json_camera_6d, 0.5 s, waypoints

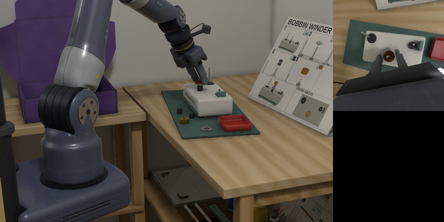R 104 -100 1727, 40 74 54, 58 24 -77, 38. Base. Camera 1337, -2 -95 -30
{"arm": {"position": [0.104, -0.100, 1.727], "rotation": [0.706, -0.625, 0.334, 0.583, 0.245, -0.775], "gripper": 0.038}, "base": [0.000, 0.000, 0.000]}

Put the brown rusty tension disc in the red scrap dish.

{"arm": {"position": [0.105, -0.107, 1.725], "rotation": [0.706, -0.625, 0.333, 0.583, 0.246, -0.774], "gripper": 0.038}, "base": [0.000, 0.000, 0.000]}
